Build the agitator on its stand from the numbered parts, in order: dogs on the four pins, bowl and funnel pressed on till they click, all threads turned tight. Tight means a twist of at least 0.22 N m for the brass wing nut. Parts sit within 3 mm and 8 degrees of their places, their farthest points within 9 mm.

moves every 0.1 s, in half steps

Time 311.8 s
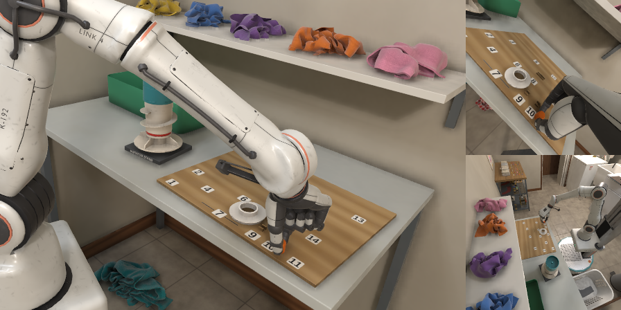C526 R541631420499600500548500588004t521548676i522586677m510562594r486558584l470558575e441514390

R500494500m500500496r499501496l500501497
R498486499
R497476501m500501497r500502498l500501498
R493462508
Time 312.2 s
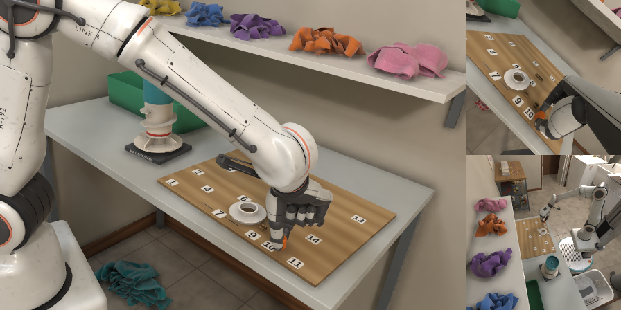C526 R541627421500600500548500588005t521548676i522586677m510563590r486559581l469559573e440513390

R481444523m499502498r500502499
R467434541
R455434558500498500500
R446438570
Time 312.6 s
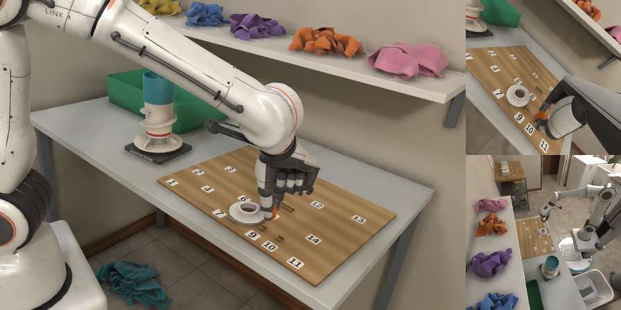C526 R534613431500600500548500588006t521548676i522586677m509564589r486560580l469559572e429511392

R442444576502496501500
R440450580501494503500
R441454578
R438456579502496501500
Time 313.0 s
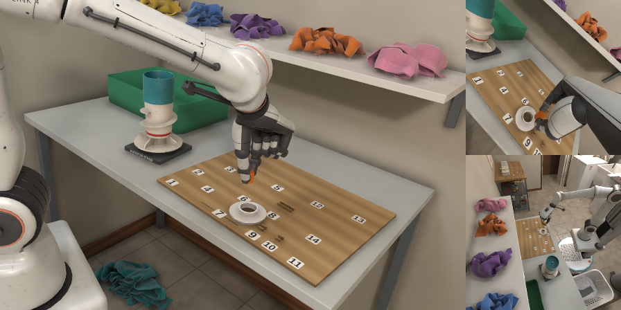C526 R521603448500600500545500589006t521548676i522586677m509564589r486560580l469559572e416511391

R438458579502496501500
R438458581502494501500
R439460582
R440460580501496503500
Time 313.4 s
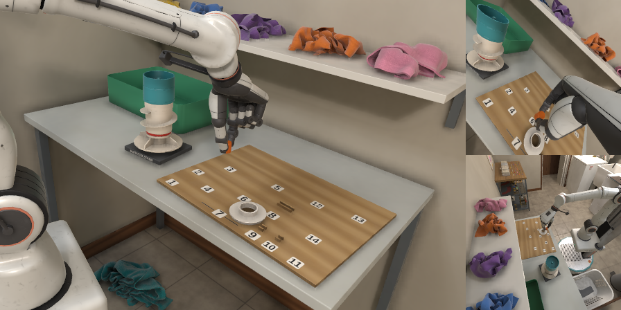C526 R507594466500600499543500591006t521548676i522586677m509564589r486560580l469559572e408511387

R440460580501494503500
R439458582
R438460579504496501500
R438460579504496501500
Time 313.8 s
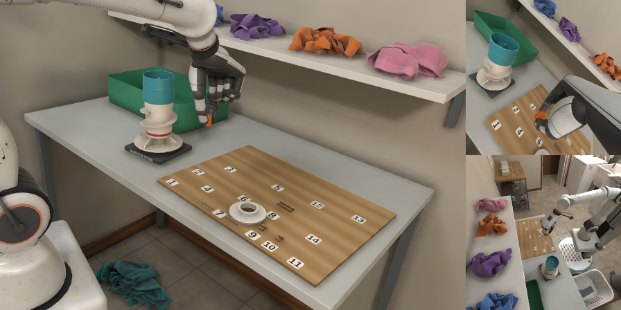C526 R494585484500600499540501592006t521548676i522586677m509564589r486560580l469559572e409511383

R440460580504496501500
R440460580502494501500
R440460580502494501500
R440458580
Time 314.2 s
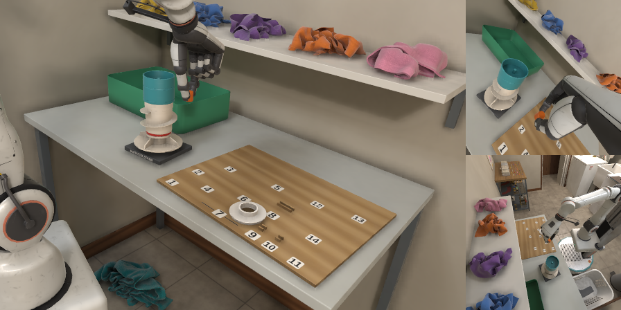C526 R481576502500600499536501593006t521548676i522586677m509564589r486560580l469559572e413511385

R441460578504496501500
R438462579502494501500
R438464581
R441468578501496503500
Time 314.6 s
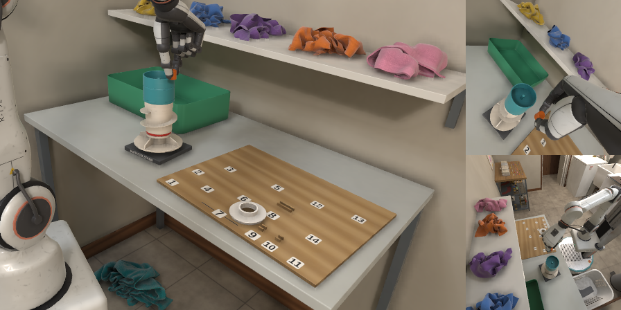C526 R467568520500600499534501594006t521548676i522586677m509564589r486560580l469559572e418510392

R442474576
R449486567504498501500
R463500548
R479510528
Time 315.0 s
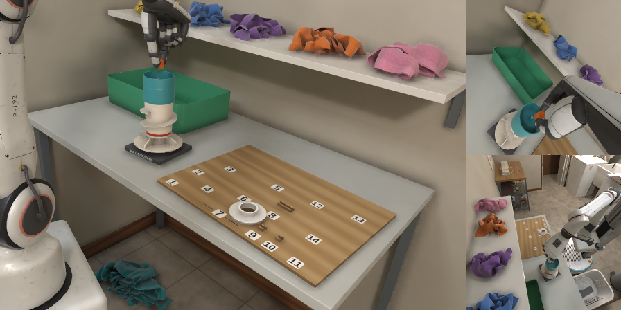C526 R457567533500600499533501595006t521548676i522586677m509564589r486560580l469559572e421511401

R492512510
R498510499
hold
hold
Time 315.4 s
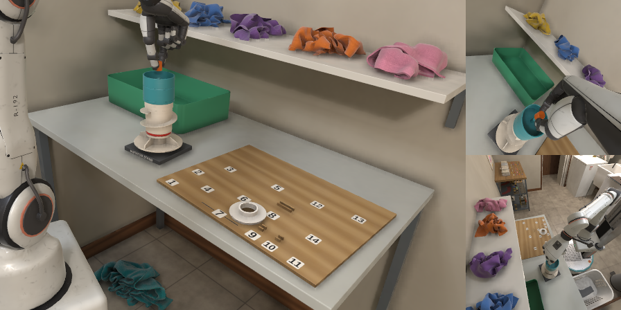C526 R457568534499600500533500595006t521548676i522586677m509564589r486560580l469559572e421511402

hold
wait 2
R503500497
R504500495
hold
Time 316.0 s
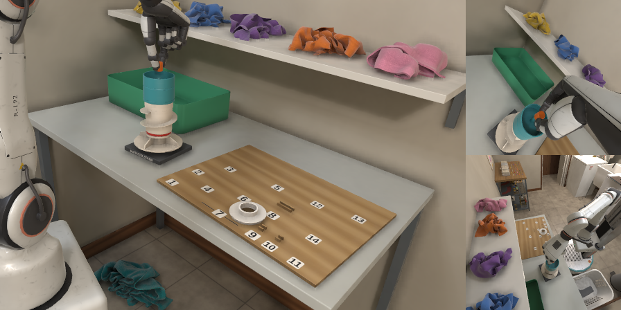C526 R457569534499600500533500595006t521548676i522586677m509564589r486560580l469559572e421511402

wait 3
Rt502509498r499501499
hold
hold
R499510497
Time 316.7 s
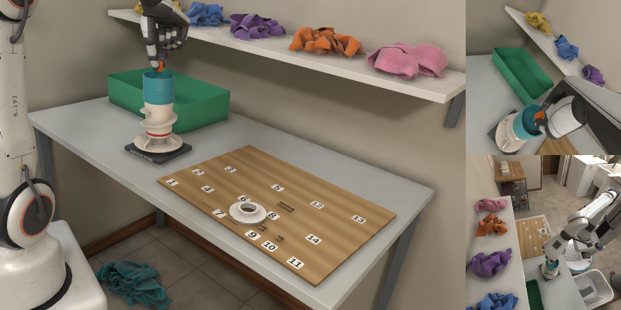C526 R457569534499600500533500595006t522548676i522586677m509564589r485561580l469559572e421511402

R499522497497500501500
R499524497
R499518497
R500520496
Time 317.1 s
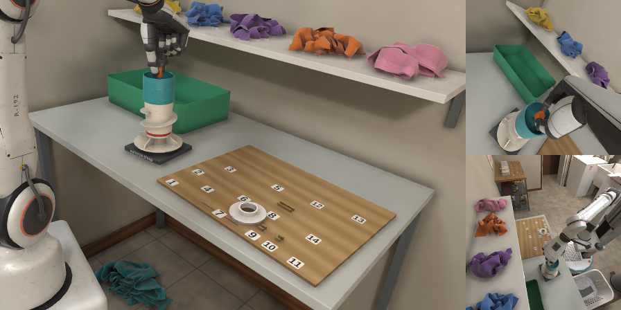C526 R457574534499600499533501595006t522548676i522586677m509564589r485561580l469559572e421511402

R500522496
R501518498
R501514498
R499512497
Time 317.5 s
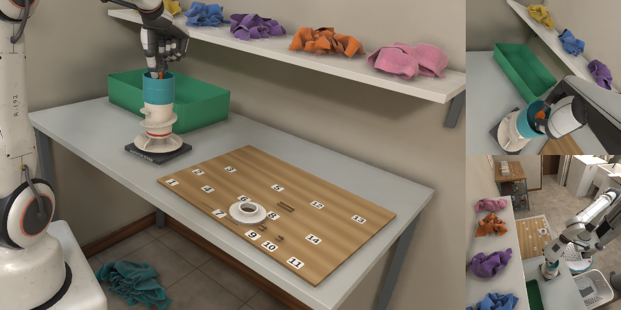C526 R457577534499600499533501595005t522549676i522586677m509564589r485561580l469559572e421511402

hold
hold
R501502496
Rt502511497i501489497
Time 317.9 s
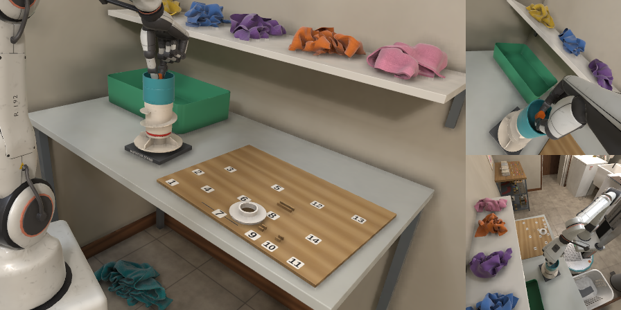C526 R457578534499600499533501595005t521549676i522586677m509564589r485561580l469559572e421511402

R501504496t503517495i503484495
R501508498t503518494
R499512497i503483494
R499516497i502482494
